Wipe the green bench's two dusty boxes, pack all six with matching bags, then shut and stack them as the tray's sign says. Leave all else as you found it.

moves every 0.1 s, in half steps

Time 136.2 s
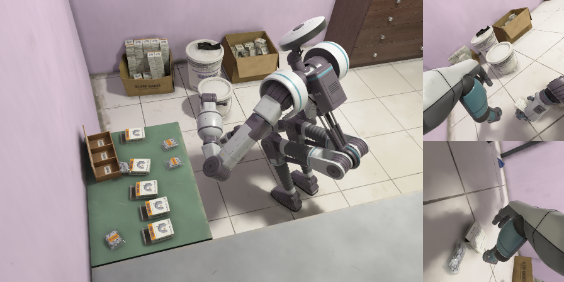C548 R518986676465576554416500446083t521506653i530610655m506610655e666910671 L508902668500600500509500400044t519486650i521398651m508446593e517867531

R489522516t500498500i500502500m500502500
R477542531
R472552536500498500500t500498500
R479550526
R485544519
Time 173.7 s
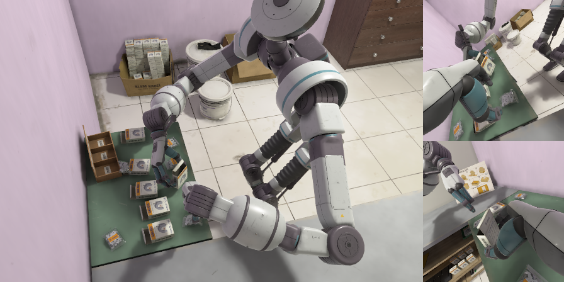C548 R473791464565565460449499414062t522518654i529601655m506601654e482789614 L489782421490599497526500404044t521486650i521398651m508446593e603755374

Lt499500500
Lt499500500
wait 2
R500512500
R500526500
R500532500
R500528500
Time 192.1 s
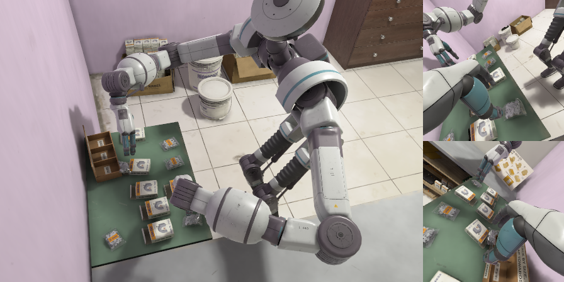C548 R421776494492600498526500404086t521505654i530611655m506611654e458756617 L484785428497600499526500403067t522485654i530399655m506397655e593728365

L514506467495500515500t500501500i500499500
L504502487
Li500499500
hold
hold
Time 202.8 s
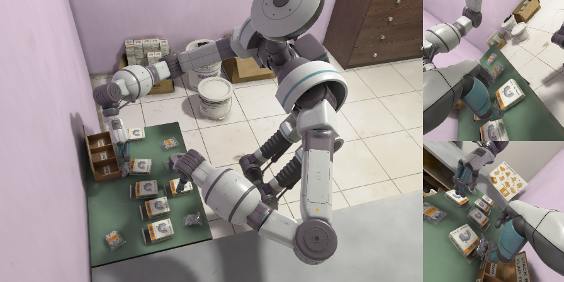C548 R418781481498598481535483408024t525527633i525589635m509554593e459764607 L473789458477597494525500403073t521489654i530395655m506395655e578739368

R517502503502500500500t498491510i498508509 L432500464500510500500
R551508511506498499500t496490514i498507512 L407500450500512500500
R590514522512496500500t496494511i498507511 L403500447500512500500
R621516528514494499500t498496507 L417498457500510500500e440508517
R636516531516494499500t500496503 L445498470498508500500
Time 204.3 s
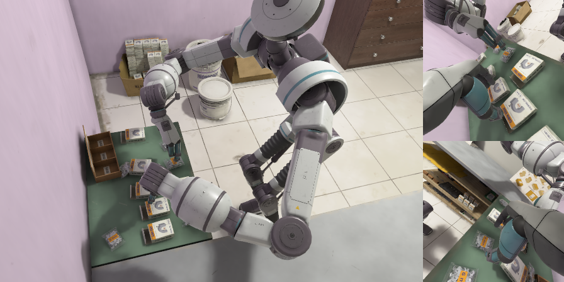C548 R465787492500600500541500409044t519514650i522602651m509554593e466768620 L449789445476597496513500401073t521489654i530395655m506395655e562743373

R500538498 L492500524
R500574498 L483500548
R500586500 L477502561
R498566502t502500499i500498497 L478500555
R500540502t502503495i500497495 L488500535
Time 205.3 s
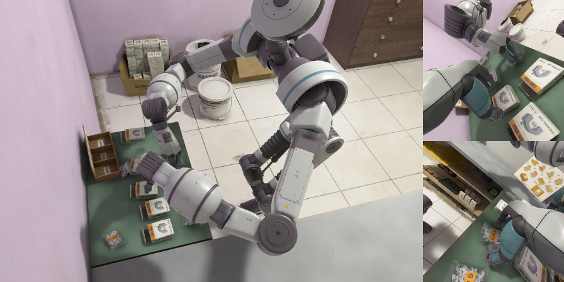C548 R465804492500600500541500409034t523521640i523596641m509554593e471774622 L445789457476597496513500401073t521489654i530395655m506395655e553746377

R500510500t502504492i502496493
R500510500t500502500i500498500m500500499
R500510500t500505499i500496500m500500496
R500512500t500501497i500501499m500500499
R500514500t500500499i500501500m500500501
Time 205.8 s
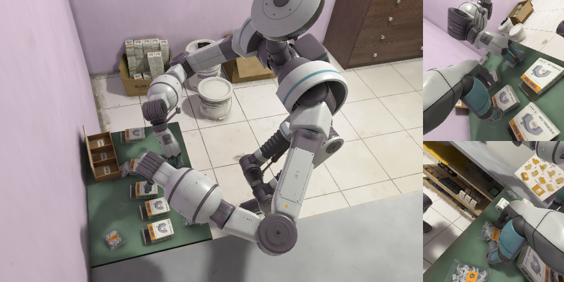C548 R465807492500600500541500409028t524525635i524592637m509554591e472775622 L445789457476597496513500401073t521489654i530395655m506395655e553746377

R500512500t500501500i500498499m500500501
R500508500t500505500i501493498m500500496
Rt500507498i501492497
Rm500500496
Rt501506496i501495497m500500496
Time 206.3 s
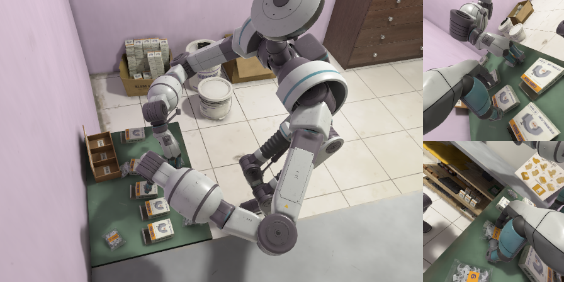C548 R465809492500600500541500409020t524530634i525586635m509554588e473776622 L445789457476597496513500401073t521489654i530395655m506395655e553746377

R500502500t501507497i501494498m500500496
Rt501504498i501496499m500500496
Rt500502500i500498500m500500496
Ri500499501m500500496
Rt500500501i500500501m500501497
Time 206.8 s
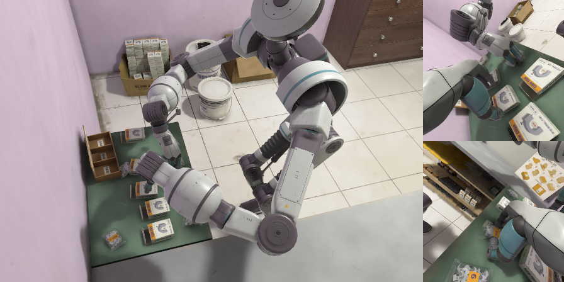C548 R465809492500600500541500409014t524534632i526582634m509555581e473776622 L445789457476597496513500401073t521489654i530395655m506395655e553746377

Ri500499501m500500501
Rm500500503
Rt500501500m500499505
R498488500m500500504 L500514500
R498456500m500500504 L500544502e506512501
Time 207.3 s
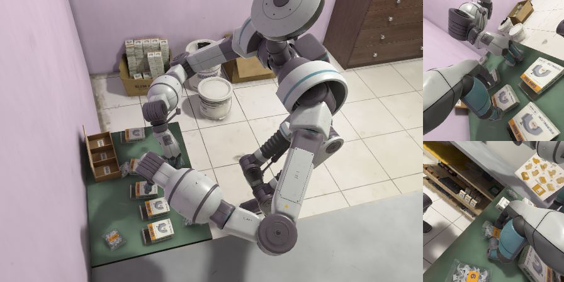C548 R465807492500600500541500409014t525534633i526582635m509554586e473776622 L445790457476597496513500401073t521489654i530395655m506395655e553747377

R496424501498500502500m500500503 L501570504e507520505
R487402507496500511500m500500503 L498572502
R476400513493500520500 L498554500t500498500i500502500m500503500
R465414521491500528500m500500502 L500528500t500495500i500506500m500507500
R458432524488500533500 Lt500491500i500509500m500509500
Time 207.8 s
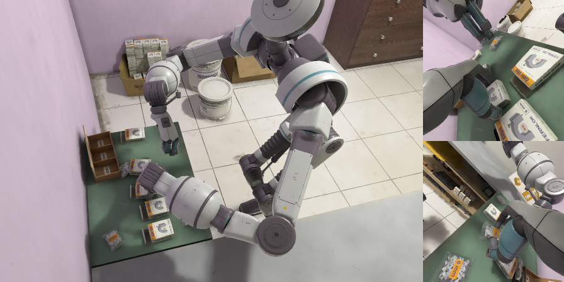C548 R459785495485599495541502409014t525534633i526582635m509554589e467767625 L445803457476597497513500401066t521486654i530399655m506400655e555751379

R454442525487500537500 Lt500490500i500505500m500505500
R452442525487500537500m500500501 Lt500499500i500500499m500500499
R454444525489500537500e502466544 Lt500495499i500503499m500502499
R453444523487502537500 Lt501490499i500507500m500504499
R453446523487502537500 Lt501487499i500508500m500505499
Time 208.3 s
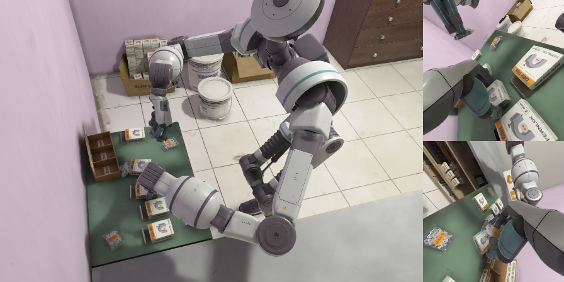C548 R446770501454587484539504408014t525534633i526582635m509554591e468759636 L445803457476597497513500401063t522485653i530401655m506401654e555751379

R452446525487500537500 L500488502t501486499i500509499m500506499
R452446525487500539500 L500456502m500506499
R452446525487500539500 L500426508499498504500
R452448525487502539500 L495412529497498515500
R452446525487500537500m500500501 L494422546497496525500
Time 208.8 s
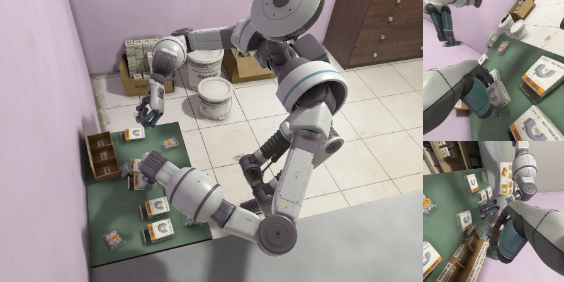C548 R434756506430568476537506407014t525534633i526582635m509554591e472755646 L444791459472596495514499401062t522484653i530402654m506402654e554748377

R452448525487500537500 L493438548494496534500e507488493
R450448524487500539500 L495454540493494538500e517492491
R451450521487502539500 L498466533491496538500
R459454508488502535500 L499472529491496538500
R477470476491500528500 L499474525491496540500
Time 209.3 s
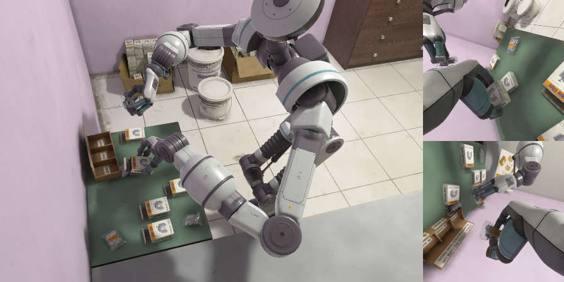C548 R420741511412537471534508406013t525534633i526582635m509554591e478753655 L441778470442580486520497402062t522484653i530402654m506402654e557747376

R496488446493500520500 L499478525493496540500
R511502431 L500482522493496538500
R517508438 L500482520491494538500
R514506465 L500484520491494540500
L500484520491496540500
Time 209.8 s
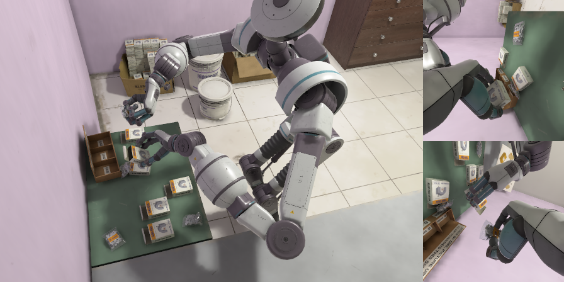C548 R422741498410532470534508406013t525534633i526582635m509554591e473762642 L440772475419555478525498403062t522484653i530402654m506402654e562756378

L500486520491496538500
L499488518491494538500
L499490516491494538500
L499492514491494536500
L498490513492496532500
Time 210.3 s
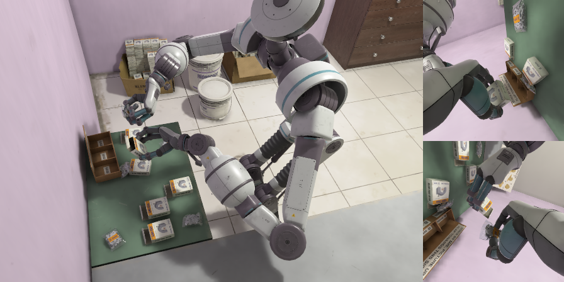C548 R422741498410531470534508406013t525534633i526582635m509554591e473762642 L439768479408526471529500404062t522484653i530402654m506402654e569772386

L500494510494496523500
L499496504496498513500
hold
L500500498498500502500t500486499
L500502500
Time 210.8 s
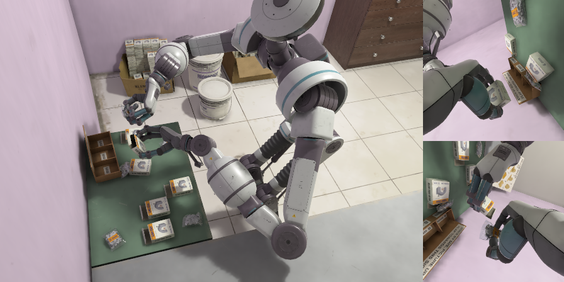C548 R422741498410531470534508406013t525534633i526582635m509554591e473762642 L439766480406517470530500405062t522484653i530402654m506402654e572778390

hold
R500500500
hold
hold
R500500498 L498500500
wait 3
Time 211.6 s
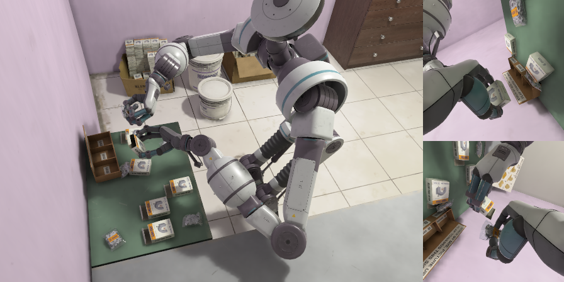C548 R422741498410531470534508406013t525534633i526582635m509554591e473762641 L439767480406517470530500405062t521484653i530402654m506402654e572778390

R506526489500496512500
R508548476502494522500
R497546462501494524500
R481518455498494523500
R479500465496496521500 L500500498
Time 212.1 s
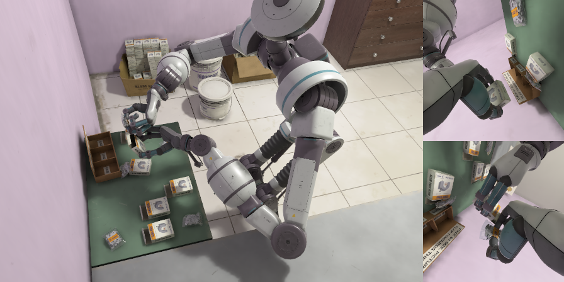C548 R421748491407518467536513408013t525534633i526582635m509554591e476769638 L439766480406517470530500405062t521484653i530402654m506402654e572778390

R492486487493496520500
R515468505491498518500
R536458507491498516500
R541470478492500512500
R534490443496500509500
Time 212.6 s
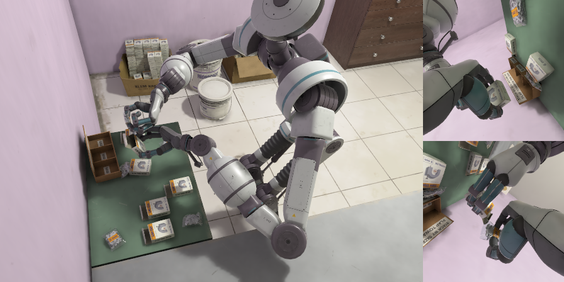C548 R425740489407502464535513407013t525534633i526582635m509554591e478774636 L439766480406517470530500405062t521484653i530402654m506402654e572778390

R522510425
R515518430500500500500
R513522449501500494500
R514522465502502489500
R510522486500506480500
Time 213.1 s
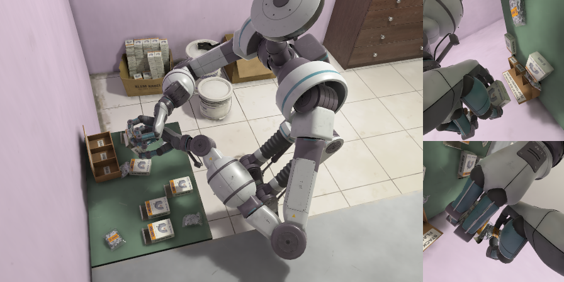C548 R429744474406504465535512407013t525534633i526582635m509554591e477782619 L439766480406517470530500405062t521484653i530402654m506402654e572778390

R504522499492510471500t500500501
R500522510489510465500t499497506i499504505
R501524514487510466500t497488513i497510511m500500501
R500514512492506477500t496484514i496517514
Rt495485510i498512509m500500501
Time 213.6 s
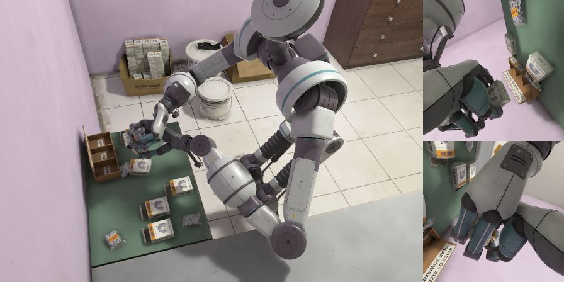C548 R430751476408525471529496404030t522523645i523593647m509554592e481788615 L439767480406517470530500405062t521484653i530402654m506402654e572778390

R500500500t498491505i498509505m500500501
hold
R502502500t501499500
R504498501t499500500
R507496503t499500500
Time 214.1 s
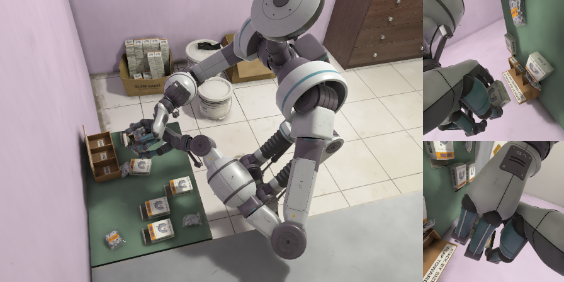C548 R430751476408525471529496404043t520515650i521602652m509554593e481788615 L439767480406517470530500405062t521484653i530402654m506402654e572778390

R507494503t500499500i501500500
R509496502
R511494502
R513492504
R515488505
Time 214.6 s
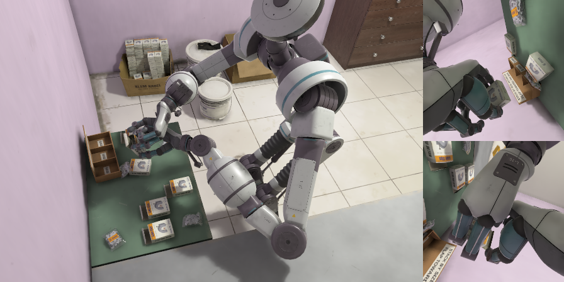C548 R432750477408525471529496404044t520514650i522602652m509554593e481788615 L439767480406517470530500405062t521484653i530402654m506402654e572778390

R523478514
R527466525
R518458552
R501460569
R492474554
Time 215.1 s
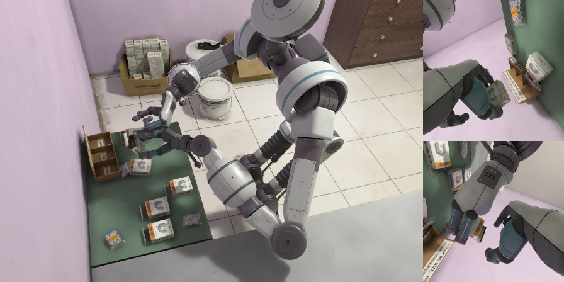C548 R437741486408525471529496404044t520514650i522602652m509554593e480784623 L439766479406517470530500405062t521484653i530402654m506402654e572778390

R496490523
hold
hold
hold
hold
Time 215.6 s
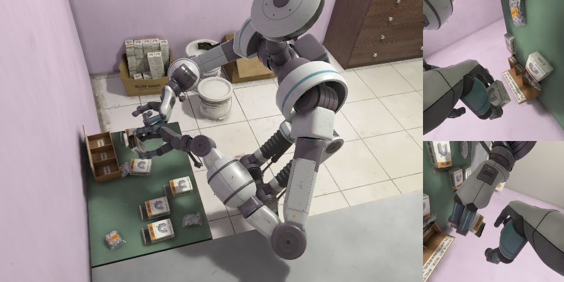C548 R436740489408525471529496404044t520514650i522602652m509554593e480782626 L439767479406517470530500405062t521484653i530402654m506402654e572778390

L509504504505500483500
L520510507511502463500
L528514509515502448500
L533522512518502442500
L537526515519502437500
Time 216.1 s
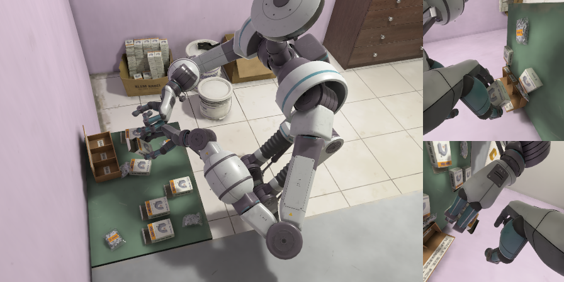C548 R436740489408525471529496404044t520514650i522602652m509554593e480782626 L444771482416547474529499404062t521484653i530402654m506402654e564768384

R501504504502500498500 L541530515520502433500
R508520523509496482500 L548536517522502431500
R516542544518494466500 L555544520521504429500
R522560565525490450500 L566558524520504431500e475482499
R526572574529488440500 L575568529519502437500
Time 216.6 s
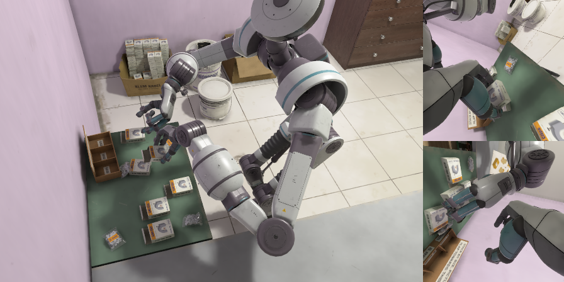C548 R440749496416546471533500405044t520514650i522602652m509554593e478775634 L459783487455588487527500404062t521484653i530402654m506402654e555759382

R527576580531486435500 L570578526514500455500
R529580578532486433500 L554578518509500472500
R527580576532486433500e504460544 L532574510
R524582575532486433500e505474528 L513562504t500489499i499506500m501504500
R524584575532486433500e504486520 L500538500t500496500i500502500m500501500
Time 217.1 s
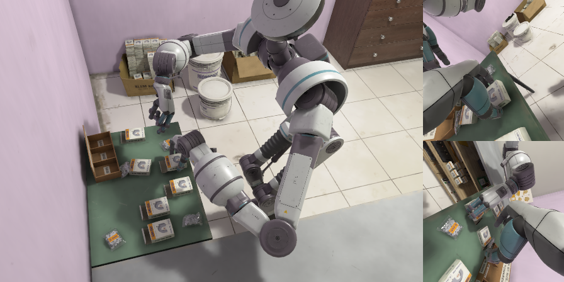C548 R448770516457588481545503411044t520514650i522602652m509554593e479763649 L472801491476597494526500404062t521484653i530402654m506402654e560764384

R522584575533488435500 Lt500501500i501500500m499500500
R520574565528490442500 L498502500i500499500m500499500
R518558552524492453500 Lt500501500
R511534528515494471500 Li500499500m500499500
R504514511 Lt500502500i500497500m500497500
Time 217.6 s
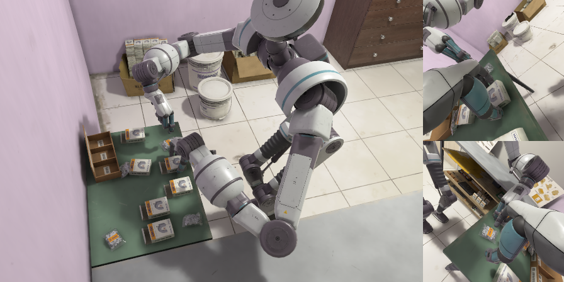C548 R455787531499600499553500416044t520514650i522602652m509554593e480762650 L471803491476597494526500404066t521487653i530400655m506400655e560765384

Lt500506500i500493500m500493500
Lm500493500
Lt500503500
hold
L500494500t500499500
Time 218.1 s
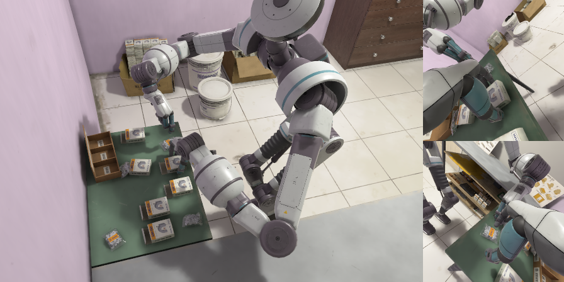C548 R455787531500600500554500416044t520514650i522602652m509554593e479762650 L471803491476597494526500404079t521492653i530393655m506393655e560765384

L500468498
R501500496 L498442490t500498500i500501500m500501500
R507500474 L489440453t500498500i500502500
R513500451 L480458414500498498500t501494500i500505500m500503500
R515500438 L470478386t501500500i500501500m500501500
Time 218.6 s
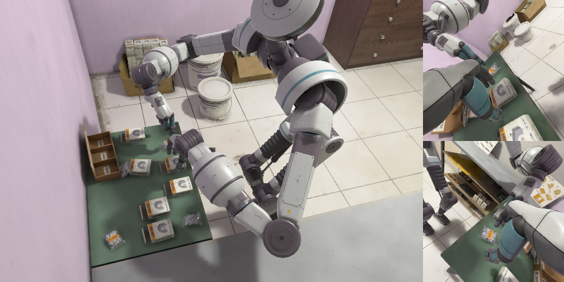C548 R456787526500600500554500416044t520514650i522602652m509554593e477764646 L469793483476597493527500404074t521489653i530395655m506394655e562758380

R514500442 L469488378t500501500i500499500
R509502464 L469492378500498500500e551452466
L470492382
L470490382
L470492384500498500500
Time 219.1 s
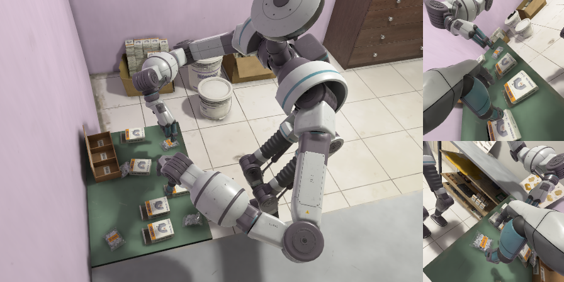C548 R458788518500600500554500416044t520514650i522602652m509554593e475767639 L462790452477597494528500404075t522490654i530395655m506394655e573747372

L475494399500496500500
L481496422
L490496457
hold
hold
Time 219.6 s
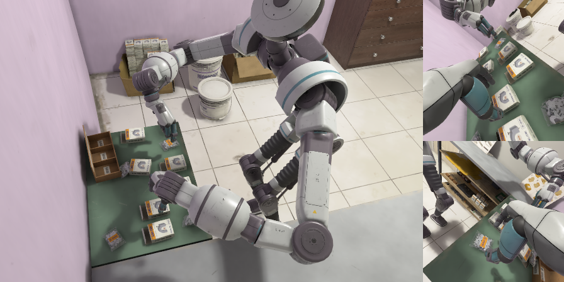C548 R458788518500600500554500416044t520514650i522602652m509554593e475767639 L458789436477597494529501404075t521490654i530395655m506394655e577744370

hold
hold
R500536500
R500572500
R502586502
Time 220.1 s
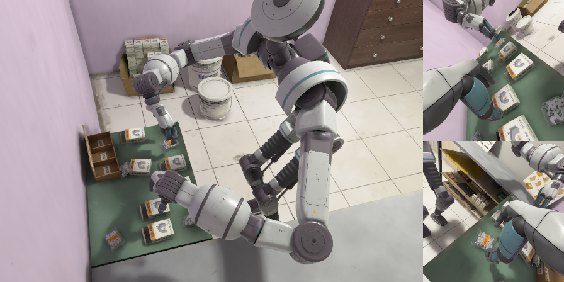C548 R458795518501600500554500416044t520514650i522602652m509554593e477769640 L458789436477597493529500404075t521490654i530395655m506394655e577744370

R500566500t502500499i500498497
R500538500t502503495i500497495
R500516500t501503500i500496498m500500499
Rt500501499i500500499m500501500
R500502500t501504493i501497494m500501500
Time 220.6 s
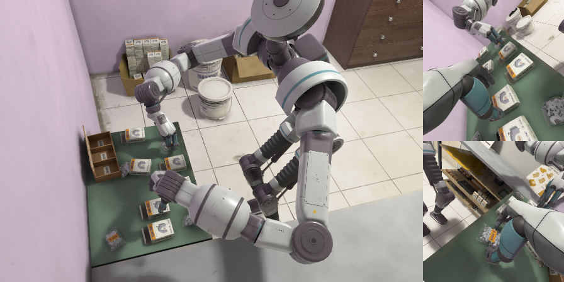C548 R458804518500600500554500416040t522516649i522599648m509554593e480772640 L458789436477597493529500404075t521490654i530395655m506394655e577744370

R500506500t501505490i501497492m500500501
R500510500t501504491i501497492
R500510500t501503492i501496493
R500510500t500501500i500499500m500500499
R500510500t500503500i500497500m500500497
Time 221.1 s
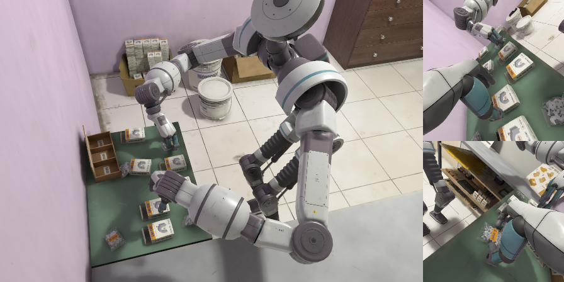C548 R458806518500600500554500416031t523523636i524593637m509555593e480773640 L458789436477597493529500404075t521490654i530395655m506394655e577744370

R500512500t501501497i501498497m500500499
R500512500t501501499i500501500m500500501
R500512500t500502499i500499499m500499500
R500508500t500506499i500495499m500500496
Rt500507498i501492497
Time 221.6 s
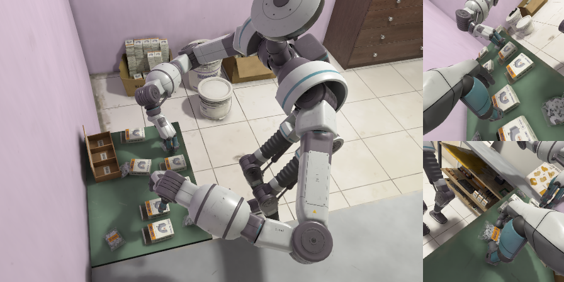C548 R458808518500600500554500416026t524526635i524591636m509554591e481774640 L458789436477597493529500404075t521490654i530395655m506394655e577744370

R500504502m500500496
Rt501508497i501493497m500500496
Rm500500496
Ri501496499m500500496
Rt500501500m500500496
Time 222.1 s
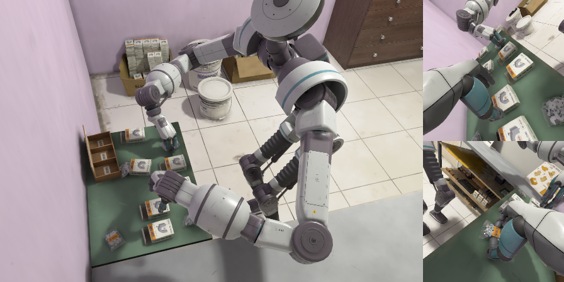C548 R458809519500600500554500416013t525535632i526582633m509555584e481774640 L458789436477597493529500404075t521490654i530395655m506394655e577744370

Ri500499501m500500496
Rm500501497
Rm500501500
Rt500501500m500500503
R500482500m500499505 L498518500
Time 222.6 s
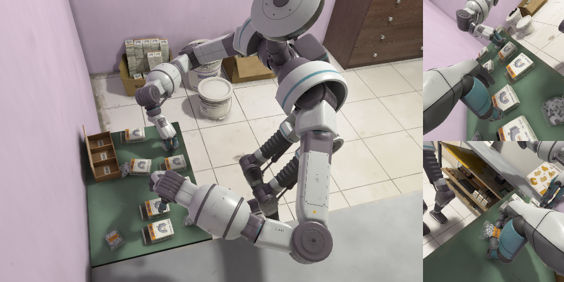C548 R458809519500600500554500416014t524534633i526582634m509555582e481774640 L458789436477597493529500404075t521490654i530395655m506394655e577744370

R500450498m500499505 L498550502
R494418499499500504500m500500505 L498572502
R486400499494502513500t500500501 L500570500e505516505
R477402498490502522500m500500503 L500548500t500497500i500504500m500504500e503510504
R469418498487504529500i500500501 L502524502t500494500i500507500m500507500
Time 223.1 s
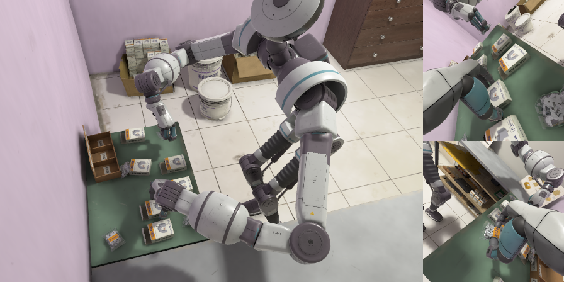C548 R455789518492600496553501415014t524534634i526582634m509554589e477767641 L457803436477597493529500404074t522489654i530395655m506395655e577749372

R463434499486504533500m500500502 L500506502t500491500i500510500m500510500
R459440498484504536500t500501499 Lt500490500i500505500m500505500
R461444497485504537500 Lt500499500i500501500m500500499
R461446497485504537500 Lt500494499i500503500m500501499
R461446497485504537500 Lt500489499i500507499m500503499
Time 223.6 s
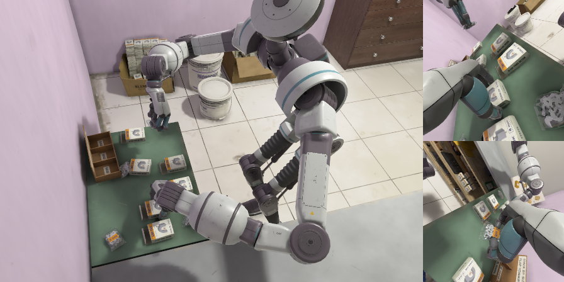C548 R444774517462591485548506413014t524534633i526583636m509554590e477762646 L457804436477597493529500404065t522486654i530401655m506400654e577749372

R461444497484504536500m500500501 Lt500488499i500508499m500504499
R459446498484504536500 L500480500t501487499i500510499m500506499
R459446498483504538500 L500446502t501486499
R460448495483504538500 L492422520497498505500
R460446495483504538500 L479424553496498511500
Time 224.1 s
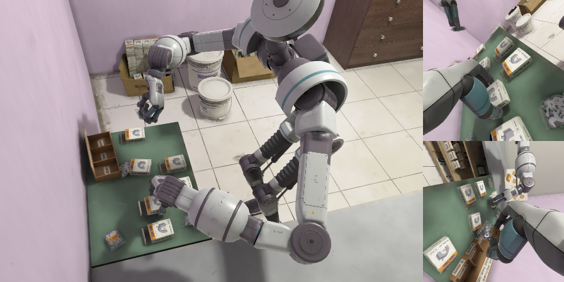C548 R433759516435572476543508410014t524534633i526583636m509554591e479760651 L457795437476597493530500405062t521485653i530402654m506402654e576747371

R458448496485504537500 L470436579494500522500
R457448498485504537500 L467446586489500530500
R457448496485504537500 L472454579489500537500
R458448494485504537500 L478462569489500539500e485514509
R469458475486504533500 L482468558489500541500
